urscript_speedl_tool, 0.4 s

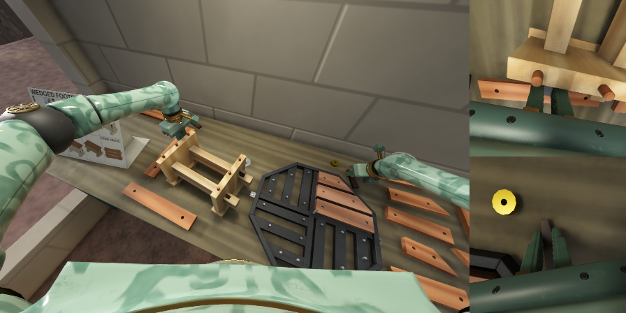R 513 600 361, 2 91 41, 100 0 -4, 14. L -217 487 458, 0 100 0, -52 0 -85, 11. Base. Camera 615, 0 79 61, 100 0 0

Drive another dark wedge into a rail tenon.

speedl(in_tool([0.001, 0.000, 0.001, 0.00, 0.00, 0.00]), a=5) # right
rq_move(255) # right
speedl(in_tool([0.000, 0.000, 0.000, 0.00, 0.00, 0.00]), a=5) # left
rq_move(255) # left
set_base([0.000, 0.000, 0.000])
